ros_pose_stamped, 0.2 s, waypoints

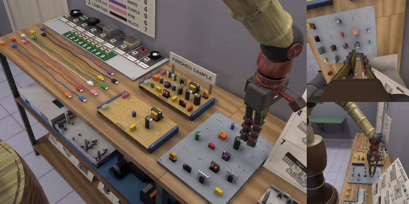R 641 -340 77, 0 0 -100, 97 -23 0, 14. Camera 45 -475 668, 60 46 -65, 62 -78 1
pose: {position: {x: 0.6406, y: -0.3401, z: 0.0772}, orientation: {x: 0.784, y: 0.620, z: 0.001, w: 0.002}}
gripper: {position: 0.0137}

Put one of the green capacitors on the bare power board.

pose: {position: {x: 0.6362, y: -0.2872, z: 0.0981}, orientation: {x: 0.843, y: 0.538, z: 0.001, w: -0.003}}
gripper: {position: 0.0000}
